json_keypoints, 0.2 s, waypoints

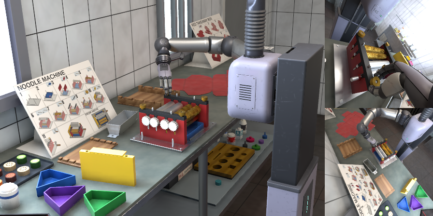R 460 -120 136, -1 0 -100, -53 84 0, 22, tips 13 22 105, 20 56 105, 5 57 106, -9 34 55. Base. Camera -436 1385 714, 49 -80 -35, -86 -51 -3
{"arm": {"points": [460.6, -119.9, 256.2, 470.9, -137.7, 136.1, 448.4, -102.1, 136.3], "thumb": [12.8, 21.8, 104.5], "index": [19.8, 56.1, 105.4], "middle": [5.4, 56.9, 105.7], "ring": [-8.5, 33.8, 55.2]}, "base": [0.0, 0.0, 0.000]}

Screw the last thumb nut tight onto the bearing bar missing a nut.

{"arm": {"points": [461.1, -120.2, 256.5, 465.6, -131.7, 136.4, 454.3, -108.3, 136.5], "thumb": [12.8, 29.8, 102.5], "index": [19.7, 52.8, 105.3], "middle": [5.4, 52.9, 103.7], "ring": [-8.5, 33.8, 55.3]}, "base": [-0.1, -0.1, 0.000]}
